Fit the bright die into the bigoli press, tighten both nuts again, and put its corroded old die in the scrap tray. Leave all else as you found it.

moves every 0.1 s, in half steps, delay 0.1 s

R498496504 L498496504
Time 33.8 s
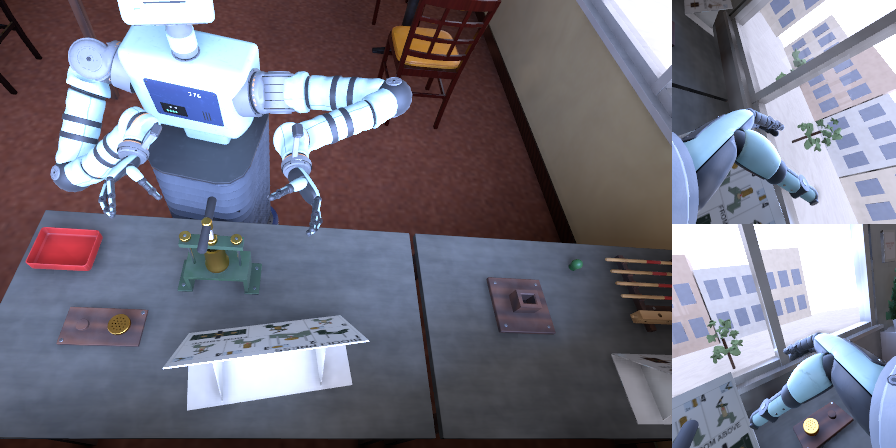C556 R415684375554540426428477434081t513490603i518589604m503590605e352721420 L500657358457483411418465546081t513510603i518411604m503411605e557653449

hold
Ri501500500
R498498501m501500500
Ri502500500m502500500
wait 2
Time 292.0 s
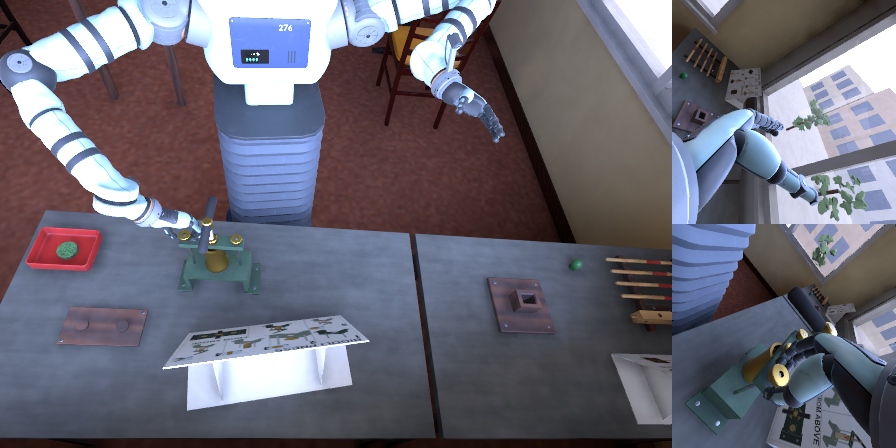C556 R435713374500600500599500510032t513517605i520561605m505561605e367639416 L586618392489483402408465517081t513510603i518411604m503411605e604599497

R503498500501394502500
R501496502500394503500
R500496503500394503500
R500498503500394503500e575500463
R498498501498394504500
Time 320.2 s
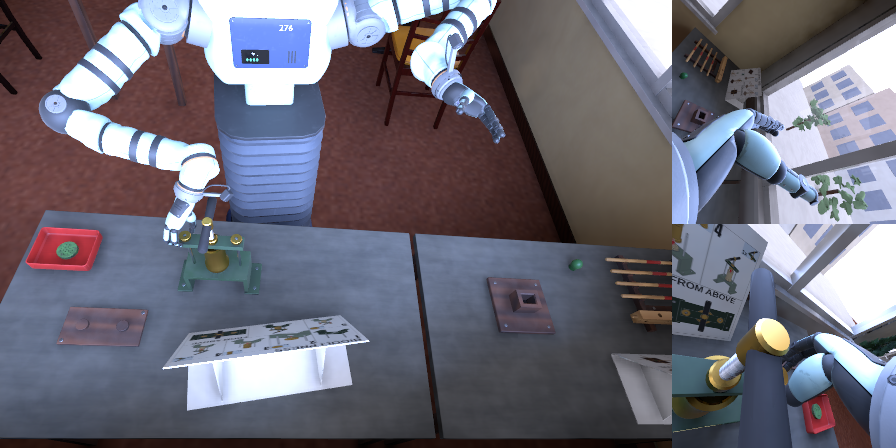C556 R436714374500600500443500418032t512517605i521561606m506561605e378657412 L586619392489483402408465517081t513510603i518411604m503411605e604599497

R500498503500440500500
R497498502502418499500e445464534
R497498502502402499500
R498496501499396498500
R498496501500396497500
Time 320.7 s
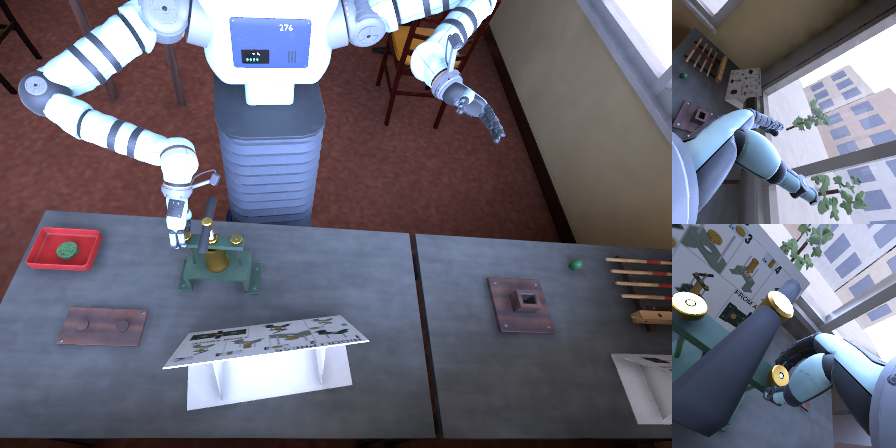C556 R436715374499600501500501400032t512517605i520561606m506561605e367650419 L586619392489483402408465517081t513510603i518411604m503411605e604599497

R497498502502396499500e476434512
R500498503500402497500
R500494500502418496500e512436480
R499494498500434497500 Le500502500
R498494497499440498500
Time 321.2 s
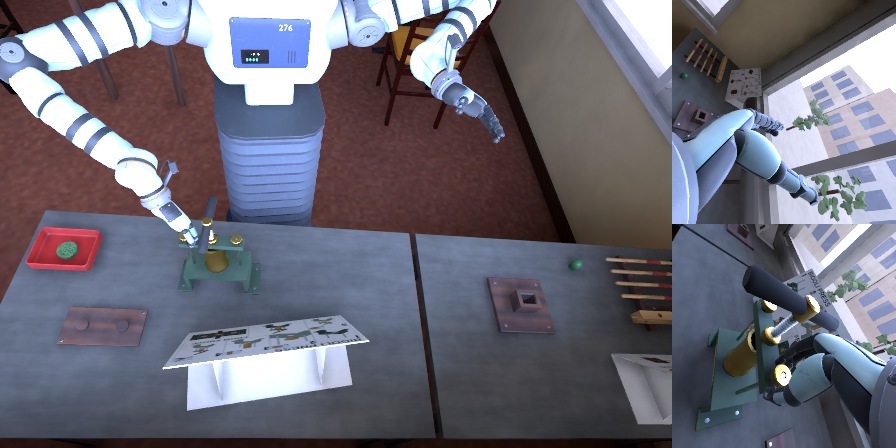C556 R436715375499600501575501434032t512517605i520561605m506561605e363634420 L586619392489483402408465517081t513510603i518411604m503411605e603598497

R497498500500430500500e508522491
R500494500502416499500
R500494503503406498500
R501494502502400499500
R501498502502396499500
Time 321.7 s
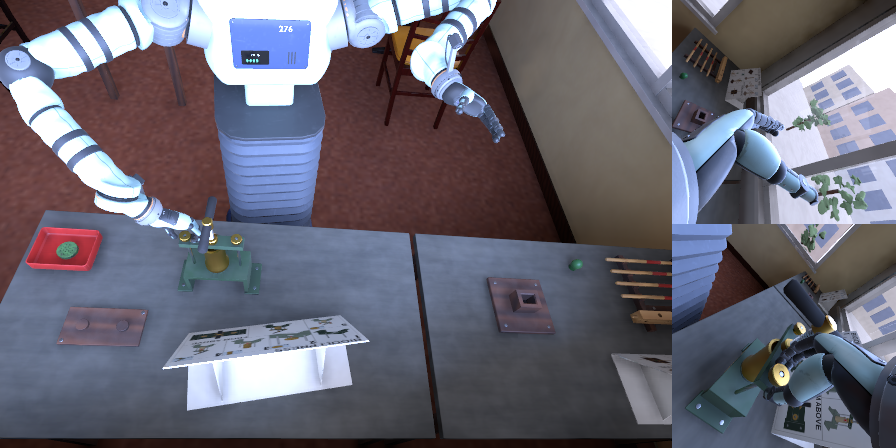C556 R435715374499600500600501507032t512517605i520561605m506561605e367638416 L586619392489483402408465517081t513510603i518411604m503411605e604600497

R501498502500396500500
R501496502500398500500e574512451
R501496502500398503500
R500498503498398504500
R498498501498396504500
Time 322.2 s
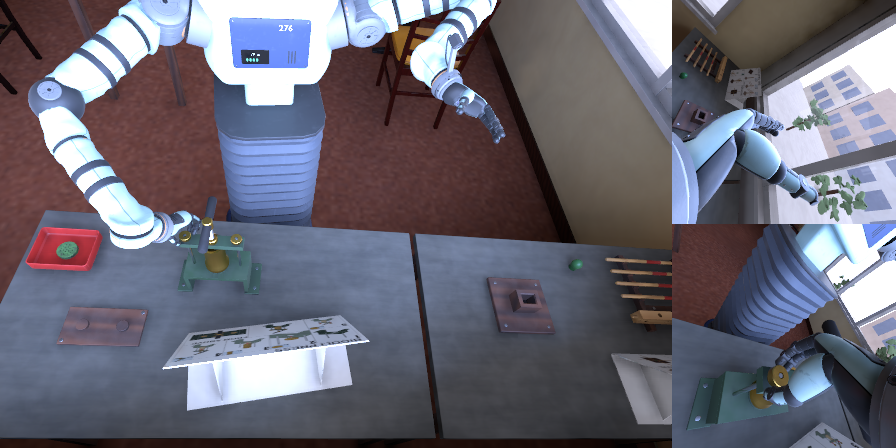C556 R436714374501600500550499586032t512517605i520561605m506561605e383644404 L586618391489483402408465517081t513510603i518411604m503411605e604599497

R498496501500396503500
R498496501500398503500
R499498498498398504500e545488482
R500498500497398502500
R498496501497396502500
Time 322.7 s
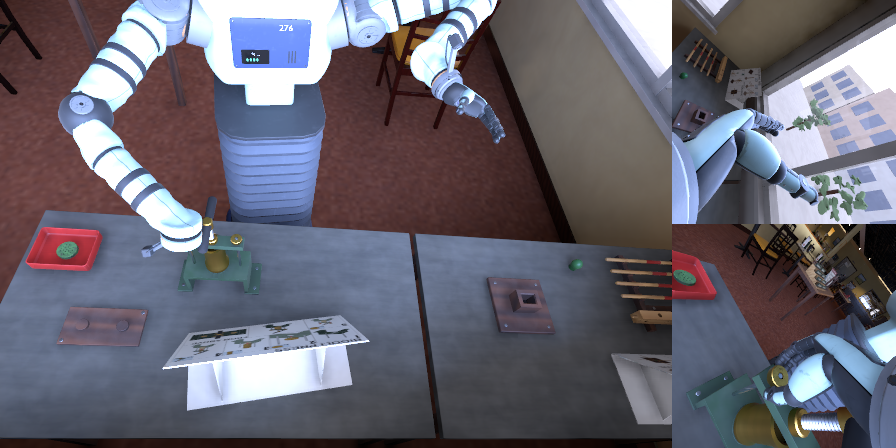C556 R436715374501600501456500590032t512517605i520561605m506561605e398644398 L586619392489483402408465517081t513510603i518411604m503411605e604599497

R497496500497396502500
R496498501498398501500
R497498502498400501500
R498498501498410501500
R498498501498424501500
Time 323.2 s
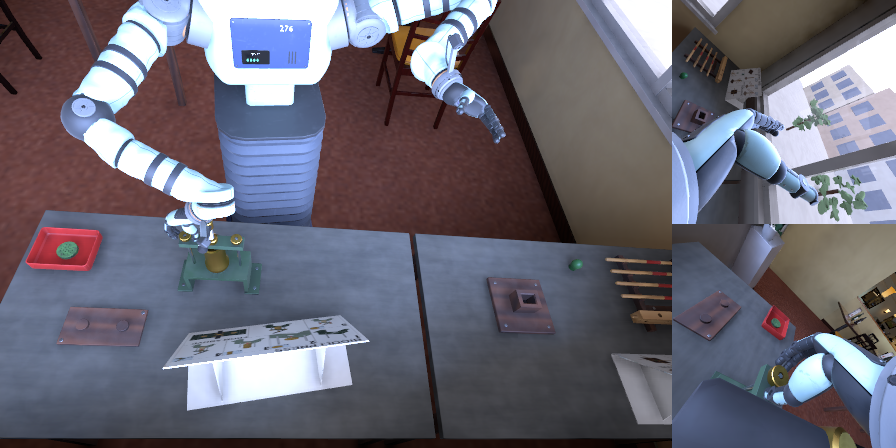C556 R436715374500600500403500523032t512517605i520561605m506561605e396647399 L586619392489483402408465517081t513510603i518411604m503411605e604600497

R498498501500450500500
R498498501500480500500
R498498501
hold
Rt501503500i500499500m500499500
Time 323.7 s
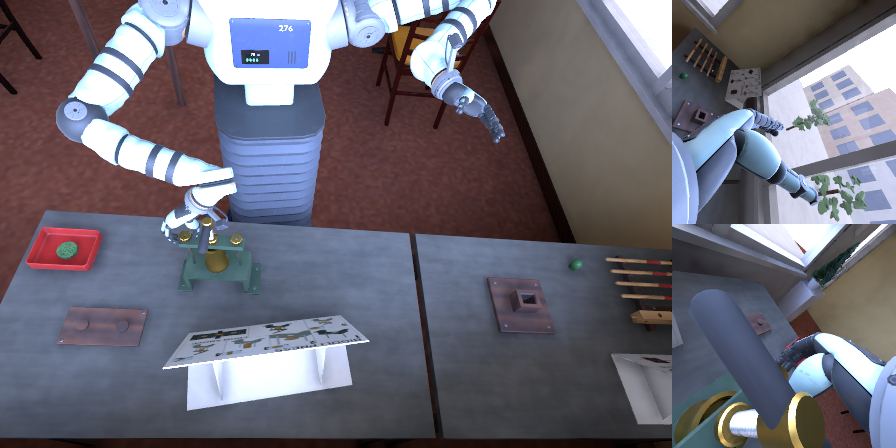C556 R436714374500600500403500474032t512517605i520561605m506561605e391652402 L586619392489483402408465517081t513510603i518411604m503411605e604599497

Rt501508500i500494500m500495500
hold
Ri500494500m500494500
R498496501t500503499i499499500m500499500
Rt500510497i499496499m500497498
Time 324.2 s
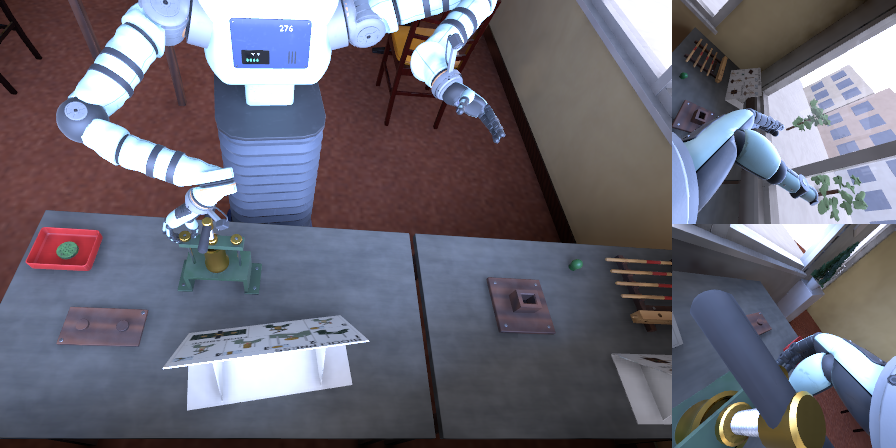C556 R436714374500600500403500475022t513522605i521556606m506557606e391652402 L586619392489483402408465517081t513510603i518411604m503411605e604599497

Rt501516495i499493498m499494497
Rt502519494i499492497m499492497
hold
Rt501519494i499491497m500491497
hold
R497496502500516500500
R497496502500544500500
R497496502500572500500
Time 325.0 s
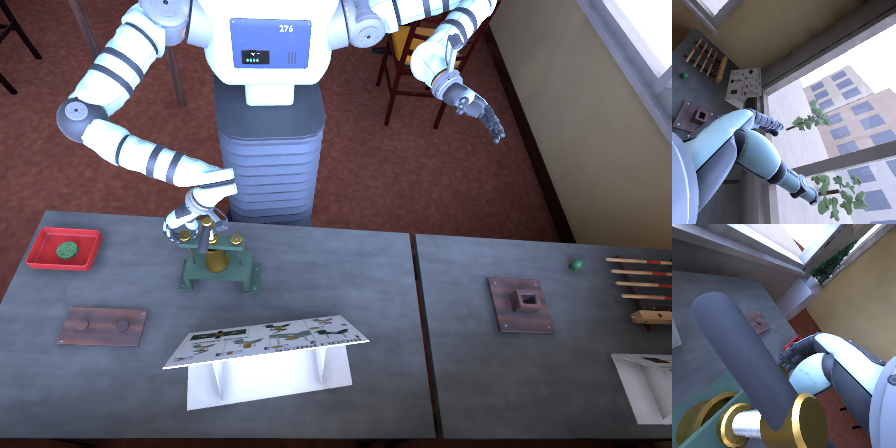C556 R436715374500600500403500476020t513523605i521554605m505556605e392651402 L586619392489483402408465517081t513510603i518411604m503411605e604600497

R497496502500592500500
R497496502500602500500
R497496502500604500500
R498496504499604498500
R498496504499604498500
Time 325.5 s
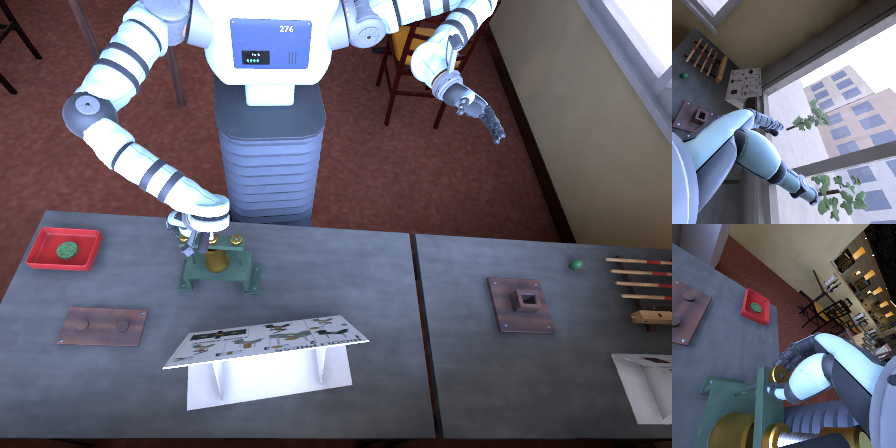C556 R436715374500600500421499561019t512523605i521554605m505556605e400643397 L586619391489483402408465517081t513510603i518411604m503411605e604600497

R500496503500604500500
R500496503500604500500
R500496503499602498500
R500498503499602498500
R500498503500604500500
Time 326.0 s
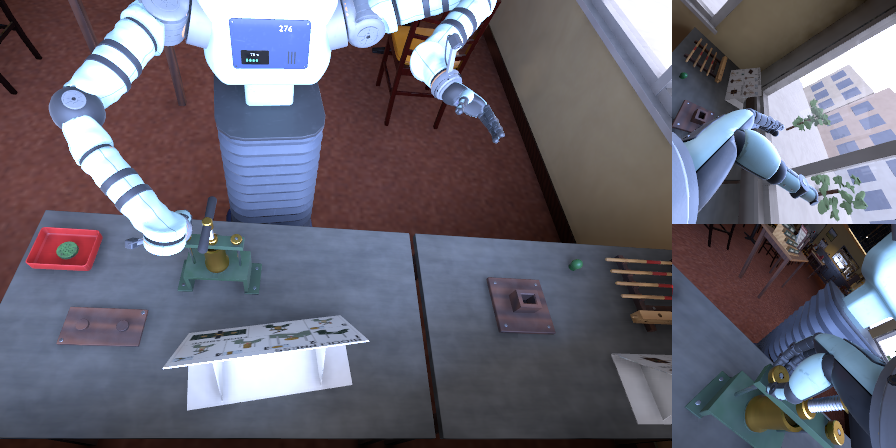C556 R436715374499600500509500600019t512523605i521554605m505556605e392643400 L586619392489483402408465517081t513510603i518411604m503411605e604600497

R500496503502604499500t503519494
R498496501499602498500
R500498500499602498500
R500498500499604498500e436476548
R498498501497604500500 Le499498498
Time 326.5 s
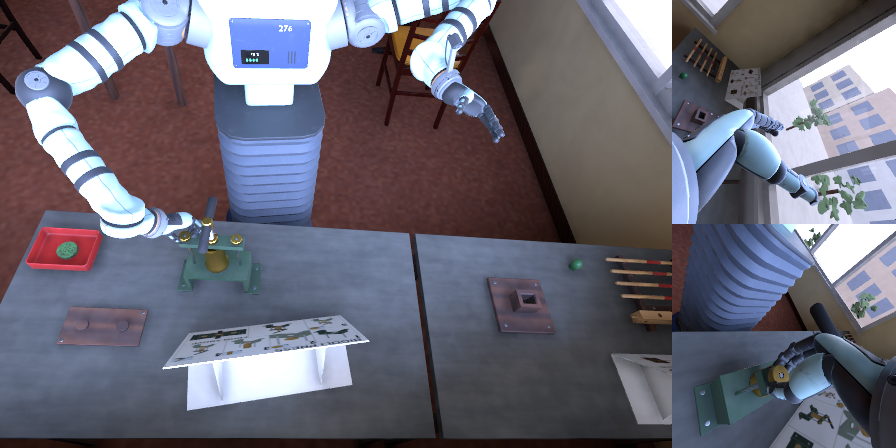C556 R436715374499600501588500547019t514524605i521554605m505556605e374642410 L586619392489483402408465517081t513510603i518411604m503411605e604600497

R498498501497592500500
R498498501499572498500
R500498500499560498500e497454502
R499498498500556500500 Le500500500
R500498503500552500500
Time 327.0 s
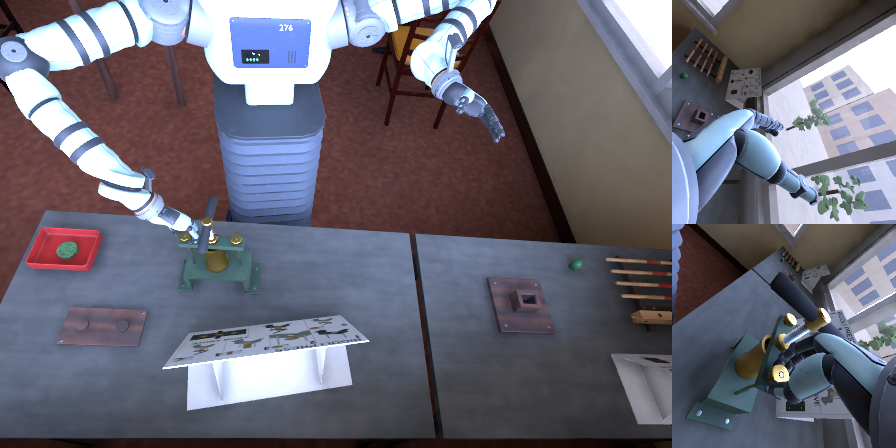C556 R436715374500600500595501469019t515524605i521555605m505556605e365631417 L586619392489483402408465517081t513510603i518411604m503411605e604598497

R501498504500550500500t499518494i497491498e483518517
R500498500500550500500e474550528 Le500500500
R498498501497552500500
R496498501498570501500
R497498500498592501500
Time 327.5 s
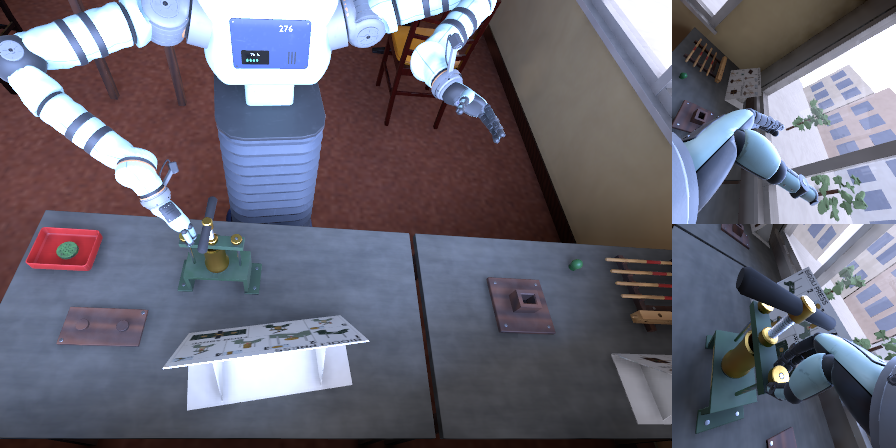C556 R436715374500600501569500428020t513523605i520554605m505556605e362636421 L586618392489483402408465517081t513510603i518411604m503411605e604599497

R499498498498604501500
R497498500498604501500
R497498500498592501500
R497496500498576501500
R496496501500548503500
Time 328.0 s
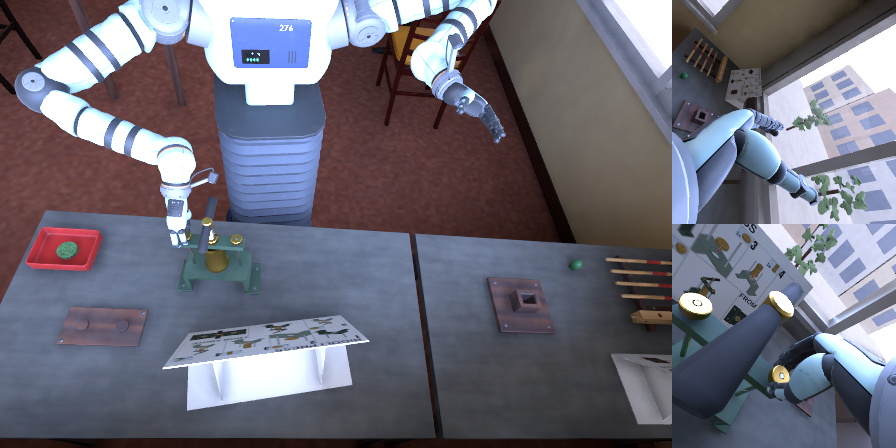C556 R436715374501600500487501401020t512523605i520554605m505556605e369651417 L586619392489483402408465517081t513510603i518411604m503411605e604599497

R496496501500518503500
hold
hold
Rt502512497i499496498m500495498
Rt500502500i500499500m500499500
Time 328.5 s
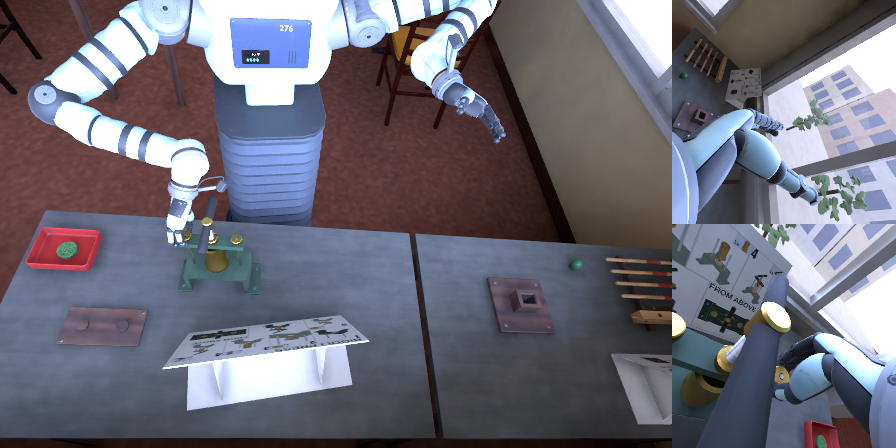C556 R436715374501600500466500406020t511523605i520554605m505556605e373654415 L586619392489483402408465517081t513510603i518411604m503411605e604599497

Rt500499500i500501500m500501500
Rt500499500i500501500m500502500
R497498502t500499500i500502500m500502500
Rt500498500i500503500m500503500
Rt500496499i500506500m500504500
Rt501497499m500502500
Ri500503500m500501500
Rt501500500
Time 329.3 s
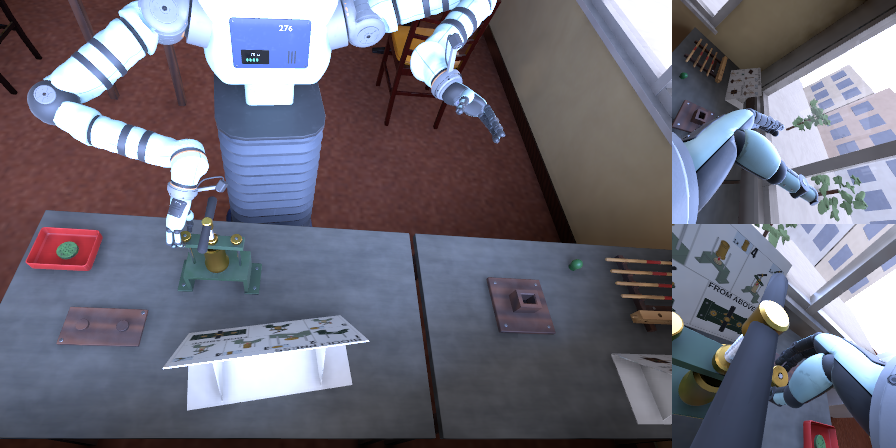C556 R436715374500600500466500406032t512517604i520561605m506561605e373654415 L586619392489483402408465517081t513510603i518411604m503411605e604599497

hold
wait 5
R498498501500490500500
R498498501500464500500
R498498501500438500500e462466523
R498498504500416500500
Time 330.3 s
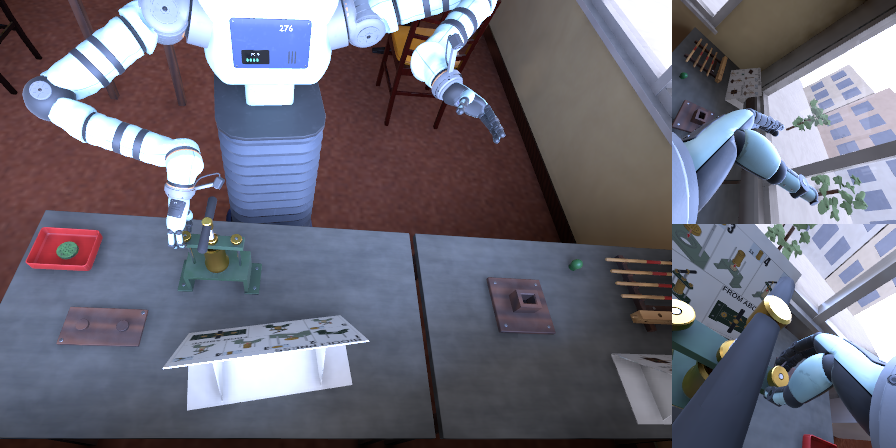C556 R436715374500600500484500401031t512517604i520561605m506561605e371653416 L586619392489483402408465517081t513510603i518411604m503411605e604599497

R498496504500402500500
R497496502502398499500
R498496501500404497500
R500496500500420497500e501444492
R498496501500434497500 Le500502500
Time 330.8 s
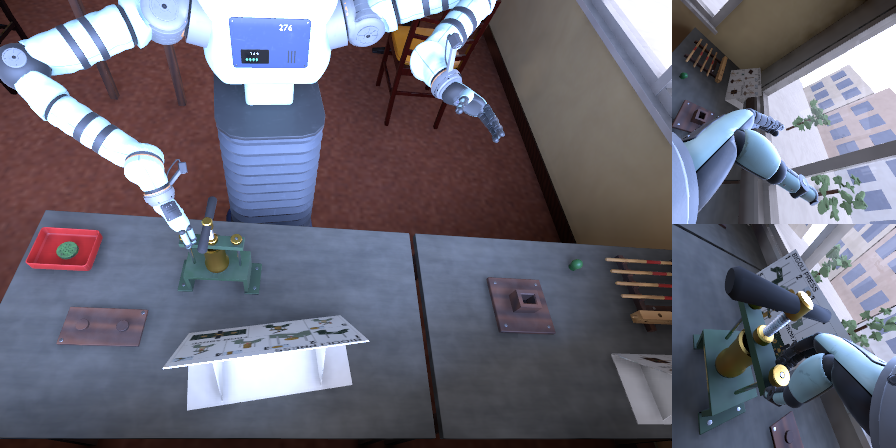C556 R436715374499600500560501420031t513517604i520561605m506561605e362640422 L586618392489483402408465517081t513510603i518411604m503411605e604599497

R498496501500440497500
R497496500502444499500
R499494498500446500500e510504490
R500496500500444500500
R500496503502438499500
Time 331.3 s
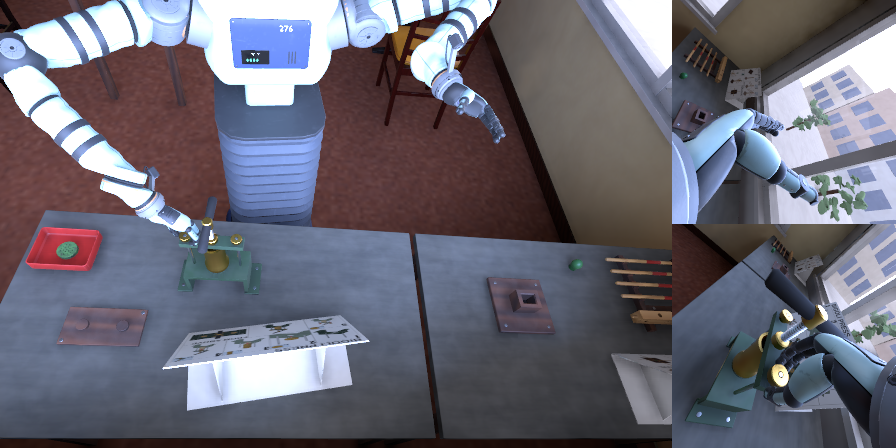C556 R436715374499600500596501471031t513517604i520561605m506561605e365631417 L586619392489483402408465517081t513510603i518411604m503411605e604600497

R500496503502420499500
R500498503500410500500
R501498502500418500500
R503496500500436500500
R501496502500466500500
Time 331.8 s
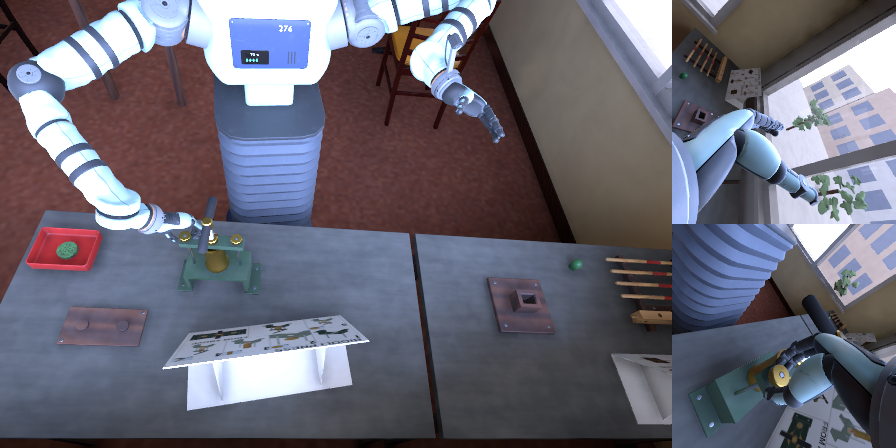C556 R436715374500600500593500537031t513517604i520561605m506561605e371641412 L586619392489483402408465517081t513510603i518411604m503411605e604600497

hold
hold
hold
R498498501t500504500i500495500m500496500
Rt500505500i500494500m500495500
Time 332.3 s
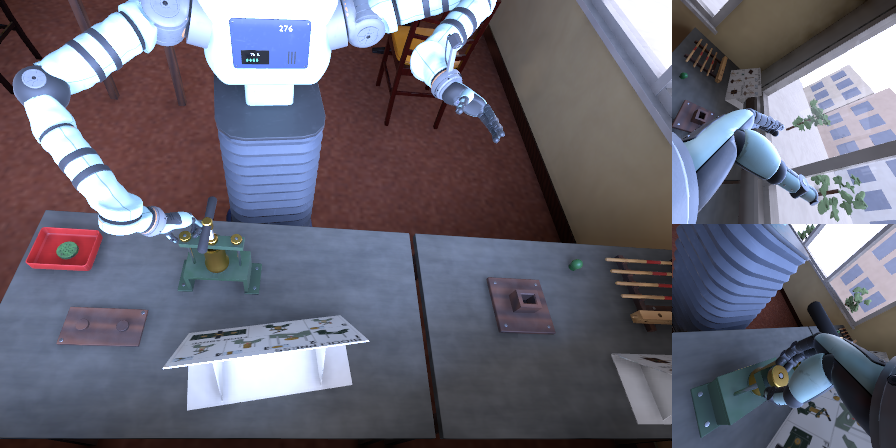C556 R436715374500600500587500550031t513517604i520561605m506561605e374642410 L586618392489483402408465517081t513510603i518411604m503411605e604600497

Ri500494500m500495500
Rt500504500i500494500m500495500
Rt500501500i500498500m500499500
Rt501513497i499493498m500494498
Rt502524492i498489496m499489495
Rt503529488i498486494m499486493
Rt503527489
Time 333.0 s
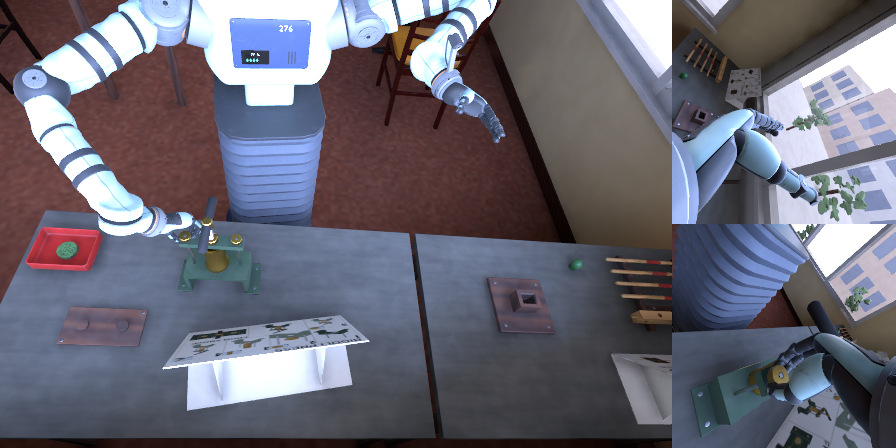C556 R436715374500600500587500550019t513524604i520555605m505556605e374642410 L586619392489483402408465517081t513510603i518411604m503411605e604600497

Rt503528489i497485495m499485494
Ri497485495
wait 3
R500496500500504500500
R498496501500518500500
R498496501500532500500e485488510
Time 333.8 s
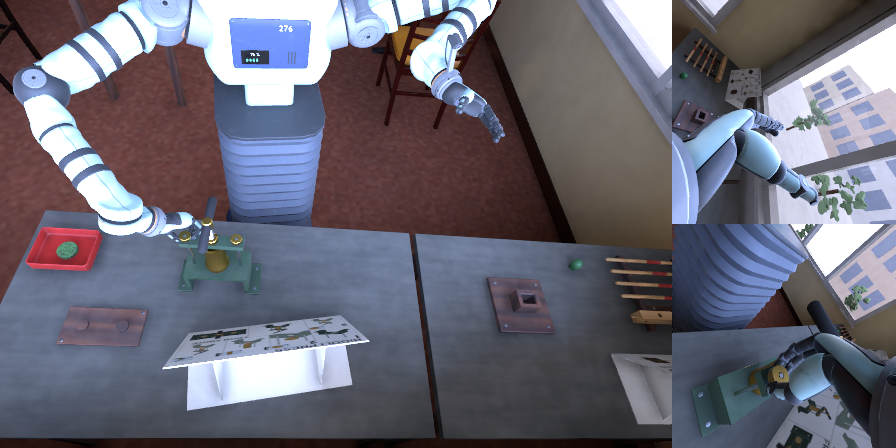C556 R436715374500600500588500547019t513524604i520554605m504555605e373642411 L586619392489483402408465517081t513510603i518411604m503411605e604600497

R498496501500542500500
R500498500500550500500
R500496500500552500500
R498496501499552498500
R497498500499552498500t505525490i497487495m501487494
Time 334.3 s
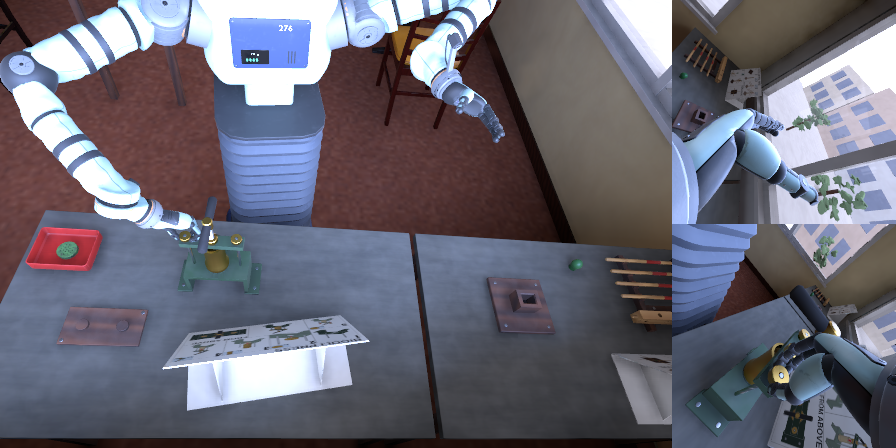C556 R436715374500600500600500506018t511524604i521554605m504555605e368639415 L586618392489483402408465517081t513510603i518411604m503411605e604600497

R499498498500552500500t505523491i497487496
R499498498498552501500t506526490i497486495m501486494e497462502
R497498500498550501500t507528488i497485494m500485493 Le500498500
R497498500500542500500
R497496500502532499500i496485495e502482499
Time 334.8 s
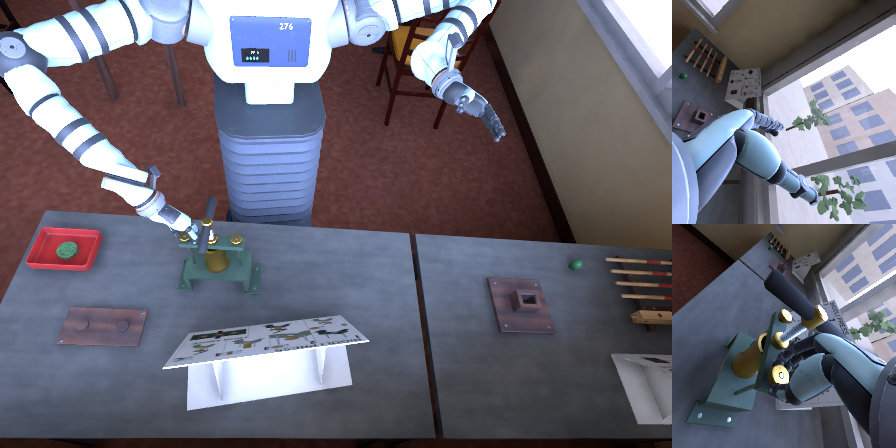C556 R436715374500600500592500460018t509524604i522553605m506555605e365631417 L586619392489483402408465517081t513510603i518411604m503411605e604598497

R497496500500518500500t510528488 Le500500500
hold
hold
hold
Rt508519494i497490497m499489496
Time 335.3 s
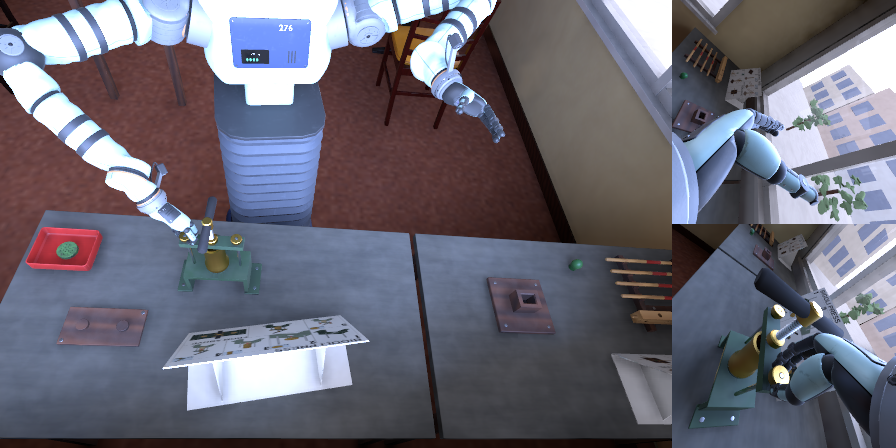C556 R436715374500600500587500450018t508524604i523553605m506556605e365629417 L586619392489483402408465517081t513510603i518411604m503411605e604599497

Rt502505499i499498499m500497499
Rt500499500i500501500m500501500
Rt500499500i500502500m500501500
Rt501498500i500502500m500502500
Rt501498500i500502500m500502500
Rt502494500i499507500m500506500
Rt503495500i498508499m499504499
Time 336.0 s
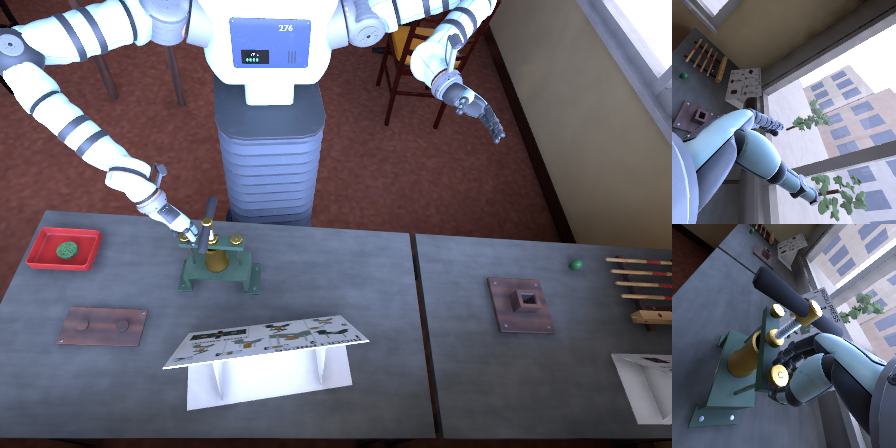C556 R436715374500600500586500450025t508521604i523557606m507559606e365629417 L586619392489483402408465517081t513510603i518411604m503411605e604599497

Rt503496500i497505499
Rt503499500i498501500m499500500
hold
hold
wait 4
R498492501
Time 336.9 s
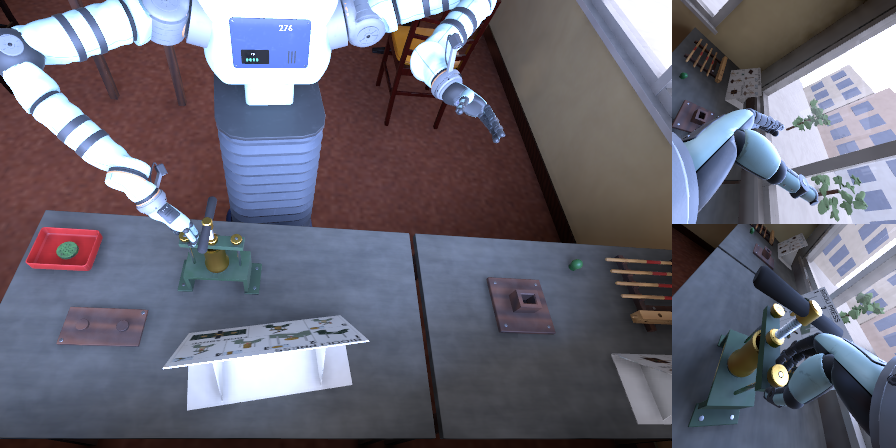C556 R436715374500600500586500450033t512517604i520562605m505562605e365629417 L586619392489483402408465517081t513510603i518411604m503411605e604599497

R497478502
R491462502499500498500
R477440500497500500500
R472418500489498499500e477448536
R487400493472496497500e472450545 Le499498498
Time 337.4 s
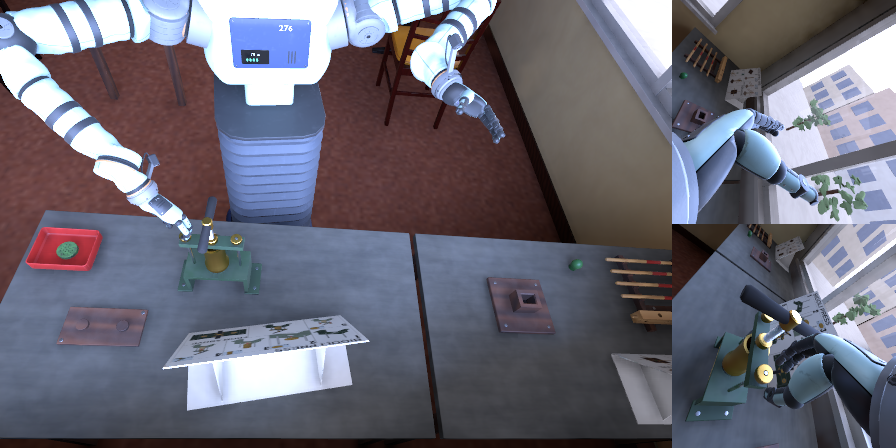C556 R432704374500600498587499450033t512517604i520562605m505562605e362624421 L586619391489483402408465517081t513510603i518411604m503411605e604599497

R517398489462494494500
R563430493468492492500
R600460494481490492500
R618484498493490491500
R621498501501492492500
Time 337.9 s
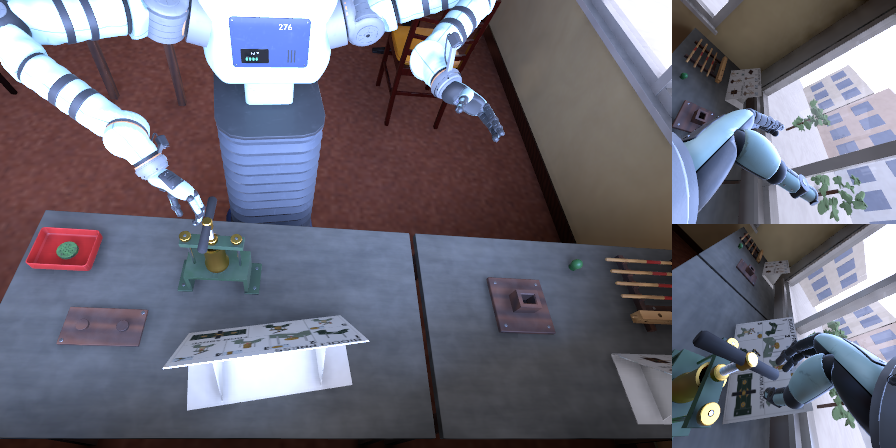C556 R447686371507596474589482459033t512517604i520562605m505562605e361619423 L586618392489483402408465517081t513510603i518411604m503411605e604599497

R617514506507492497500
R601536511518492503500
R562572517533492512500
R522596518537494517500
R488590510523496513500
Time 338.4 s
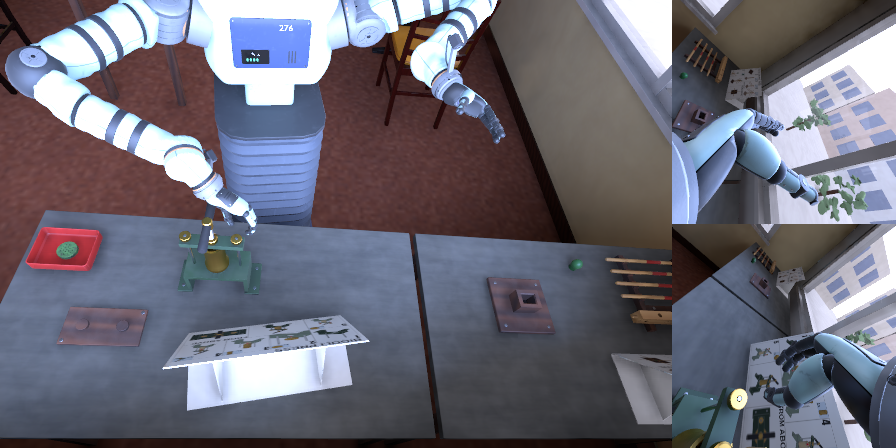C556 R471695373506599489592490463033t512517604i520562605m505562605e381627405 L586619392489483402408465517081t513510603i518411604m503411605e604599497

R471574505509498505500e509528495
R475554504
R485534504
R494514502
hold
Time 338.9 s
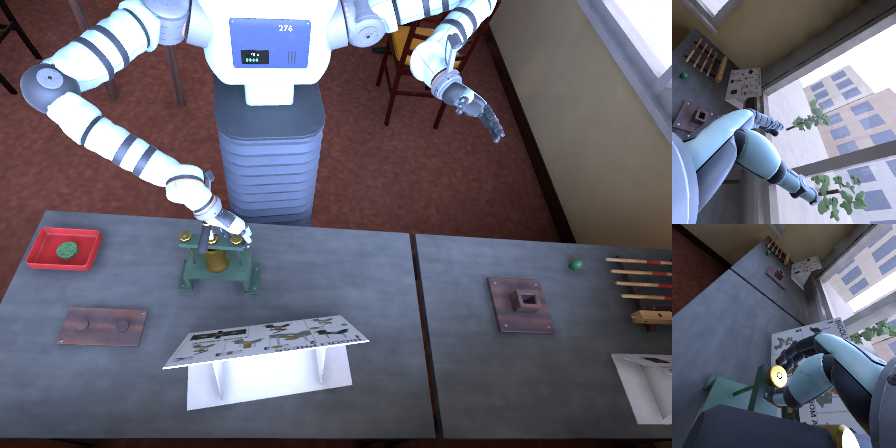C556 R467715374500600500593500464033t512517604i520562605m505562605e384634402 L586618392489483402408465517081t513510603i518411604m503411605e604600497

hold
hold
Rt501503501i500496500m500496500
Rt501504501i500495500m500495500
R498496501t500505500i500495500m500494500
